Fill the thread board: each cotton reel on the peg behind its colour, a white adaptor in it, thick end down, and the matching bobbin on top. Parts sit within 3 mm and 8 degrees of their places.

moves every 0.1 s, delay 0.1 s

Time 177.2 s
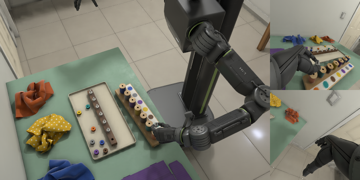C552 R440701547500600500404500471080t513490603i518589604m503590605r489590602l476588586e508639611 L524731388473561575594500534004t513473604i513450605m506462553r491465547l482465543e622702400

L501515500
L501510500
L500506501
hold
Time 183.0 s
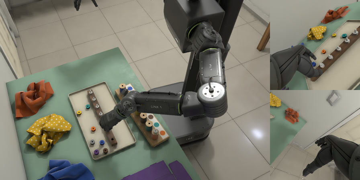C552 R440701547500600500404500471080t513490603i518589604m503590605r489590602l476588586e508639611 L473746397499600504596499529022t512485604i513437605m505463562r492466555l482467550e565677384

hold
hold
hold
hold
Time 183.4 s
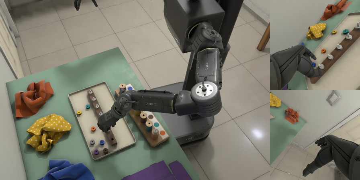C552 R440701547500600500404500471080t513490603i518589604m503590605r489590602l476588586e508640611 L472748397500600500595500530022t512485604i513437605m505463562r492466555l482467550e563677384

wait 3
L501508500t500495500i500505500
L501516500e496510500
L501518501i500505500e496513500
L501515501t500496500i500506500
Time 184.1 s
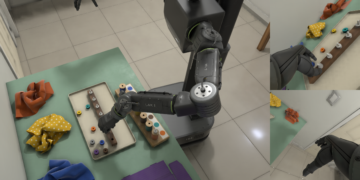C552 R440701547500600500404500471080t513490603i518589604m503590605r489590602l476588586e508639611 L472752397500600500595500530015t513480604i513441605m506463562r492466555l482467550e562680384

L501508500t500496500i500505500
Lt500496500i500506500
Lt500496500i500506500
Lt500496500i501506500
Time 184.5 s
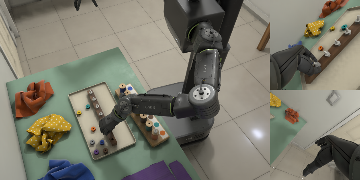C552 R440701547500600500404500471080t513490603i518589604m503590605r489590602l476588586e508639611 L472754397500600500595500530008t513476604i513448606m506463562r492466555l482467550e562681384

Lt500496500i501506500
Lt500498500i500504499
L501498500t500493498i501508497m500500499r500500499l500500499
L501496500t501487495i502513494m500500497r500500497l501500498
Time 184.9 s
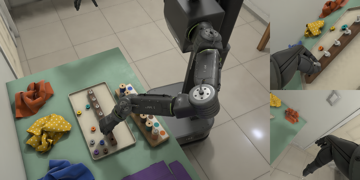C552 R440701547500600500404500471080t513490603i518589604m503590605r489590602l476588586e508640611 L472754397500600500595500530006t513476605i513450606m506463562r492466555l482467550e562681384

L501492501t502484495i503515494
L501488501t502484495m500500497l501500498
L501485501m500500497r500500498l501500498
L501483500500501500500r500500498
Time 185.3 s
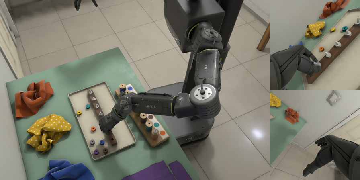C552 R440701547500600500404500471080t513490603i518589604m503590605r489590602l476588586e508640611 L473751397500600500595500530004t513474604i515451605m506463558r492466552l483467548e563680384

L503480500500504500500i501515494m500500497r500500498l500500498
L508477501500507500500
L520476502500510500500m500500498r500500498l500500498
L535477502500512500500m500500498r500500498
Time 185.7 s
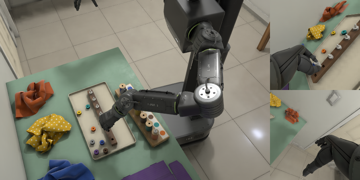C552 R440701547500600500404500471080t513490603i518589604m503590605r489590602l476588586e508640611 L475744397500600499597500524004t513474604i513451605m506463555r492466550l482467546e568679384

L550478503501513500500
L560479503501513500500
L566481504501513500500m500499498r500499499l500499499
L567483504500513500500
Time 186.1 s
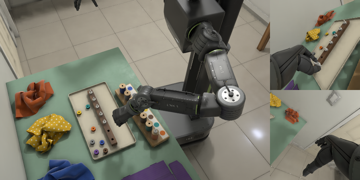C552 R440701547500600500404500471080t513490603i518589604m503590605r489590602l476588586e508640611 L493736398499600500600501509005t513474604i513451605m506463554r492466549l482467544e590683384

L562487504500514499500e565525519
L555491503500514499500e555524521
L544497503501513499500r499499499l500499499e542522520
L533503503501511499500
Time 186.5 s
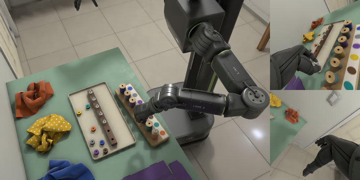C552 R440701547500600500404500471080t513490603i518589604m503590605r489590602l476588586e508640611 L512733399499600499600501493005t513474604i513451605m506462552r492465548l482466544e610692391

L520507502
L510508501500504499500
hold
hold
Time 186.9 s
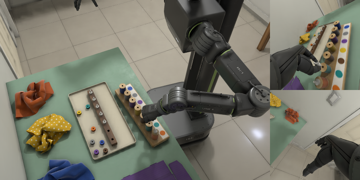C552 R440701547500600500404500471080t513490603i518589604m503590605r489590602l476588586e508639611 L517735400500600500599500487005t513474604i513451605m506462552r491465547l482465543e614694394

hold
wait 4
L500501500
L500503501
L500505501
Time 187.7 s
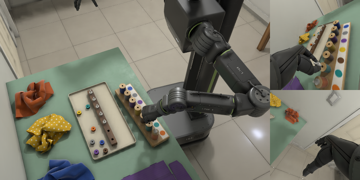C552 R440701547500600500404500471080t513490603i518589604m503590605r489590602l476588586e508639611 L517736400500600500599500486005t513474604i513451605m506462552r491465547l482465543e614694393

L501506501
L501505500
L501504500
L501503500
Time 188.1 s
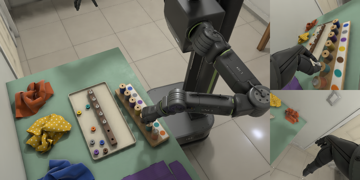C552 R440701547500600500404500471080t513490603i518589604m503590605r489590602l476588586e508639611 L517738400500600500599500486005t513474604i513451605m506462552r491465547l482465543e614694393

L501504501
L501506501
L501507501
L501507500
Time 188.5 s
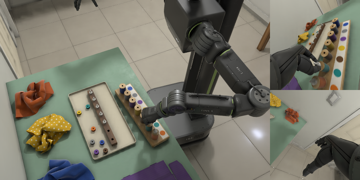C552 R440701547500600500404500471080t513490603i518589604m503590605r489590602l476588586e508639611 L517740400500600500599500486005t513474604i513451605m506462552r491465547l482465543e614693393

L500506500t503485495r500499499
L501504501
L501502501
hold
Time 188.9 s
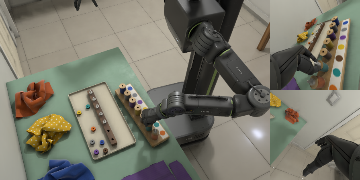C552 R440701547500600500404500471080t513490603i518589604m503590605r489590602l476588586e508639611 L517741400500600500599500486005t514474604i513451605m506462552r491464547l482465543e614693393

hold
L501501500500498500500t501491497i502509497
L500501500500497500500t500498500i500502500
L501501501500497500500t500501500i500499500
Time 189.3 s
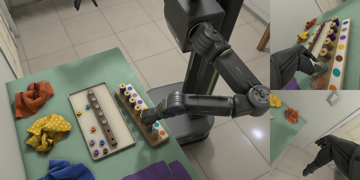C552 R440701547500600500404500471080t513490603i518589604m503590605r489590602l476588586e508639611 L517741400500600500599500488006t514475604i513451605m506462552r491464547l482465543e614693393

L501501501500497500500t500501500i499498500
L501501500500497500500t500501500i499497500
L500499500500496500500t500502500i499496500
L501494500t500507500i499489500m500501502r500501502l500500501
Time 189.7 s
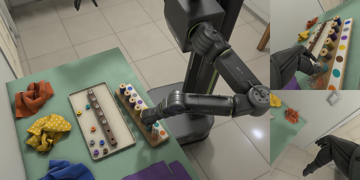C552 R440701547500600500404500471080t513490603i518589604m503590605r489590602l476588586e508639611 L517741400500600500600500492009t513477605i513449605m506462552r491464547l482465543e615693394

L500488501t500510500i500484500m500500504r500501503l500501503
L498478501500497500500t500506500i500489500m500501507r500502506l501502504
L493472502500495500500i500495500r500500504l501502504
L477475504500494500500t499500500i500501500m499500505r500500502l500500503
